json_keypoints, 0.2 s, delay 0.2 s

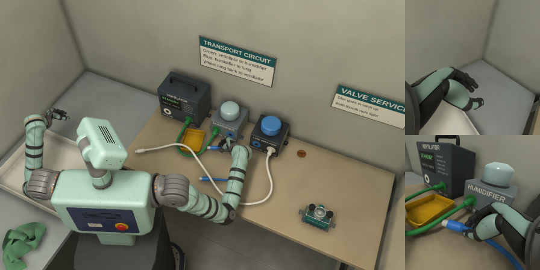R 461 -395 42, 14 58 -81, 99 -14 7, 7, tips 13 29 105, 20 47 105, 6 49 106. L 463 317 250, 44 -61 -66, -70 -70 17, 23, tips 13 -21 104, 20 -57 106, 5 -57 105. Base. Camera -617 -410 1569, 60 6 -80, 6 -100 -3
{"right": {"points": [444.0, -464.2, 138.4, 447.5, -393.2, 40.8, 473.8, -397.0, 42.7], "thumb": [12.8, 28.7, 105.2], "index": [19.9, 46.8, 105.3], "middle": [5.9, 49.3, 106.4]}, "left": {"points": [409.8, 389.9, 328.7, 447.9, 301.8, 253.5, 478.0, 331.8, 246.0], "thumb": [12.6, -21.2, 104.4], "index": [19.6, -56.8, 105.5], "middle": [5.0, -57.2, 105.3]}, "base": [0.0, 0.0, 0.000]}

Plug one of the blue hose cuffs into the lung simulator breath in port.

{"right": {"points": [427.8, -479.0, 231.5, 433.5, -405.7, 136.1, 453.3, -408.6, 137.2], "thumb": [13.7, 43.8, 100.4], "index": [18.7, 40.7, 103.5], "middle": [4.6, 39.3, 102.6]}, "left": {"points": [408.5, 390.3, 328.8, 446.8, 302.1, 253.8, 476.7, 332.0, 246.3], "thumb": [12.6, -20.6, 104.0], "middle": [5.1, -57.1, 105.4]}, "base": [-0.1, 0.1, 0.000]}
